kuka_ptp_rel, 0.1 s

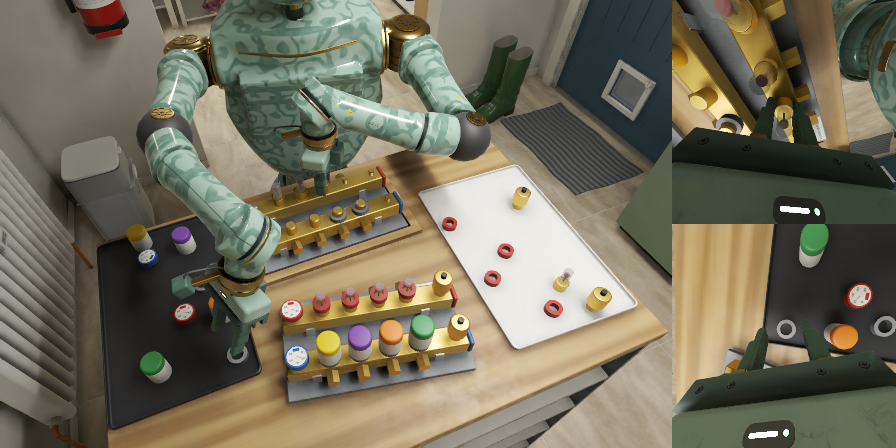R joints 113 5 -101 44 -136 110 56, 711 -160 85, 24 -33 -91, -81 -59 0, 46. L joints 98 16 -73 119 143 -135 -136, 378 24 72, 0 0 -100, -94 33 0, 24. Torso joints 215. Base. Camera 1056 15 767, -63 3 -78, 10 99 -4

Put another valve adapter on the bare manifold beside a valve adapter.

R: PTP_REL {A1 -1.15, A2 0.23, A3 0.10, A4 0.66, A5 -0.32, A6 -1.01, A7 1.32}
L: PTP_REL {A1 0.10, A2 0.00, A3 -0.06, A4 0.08, A5 -0.03, A6 0.14, A7 0.25}
L: GRIP(34.5)
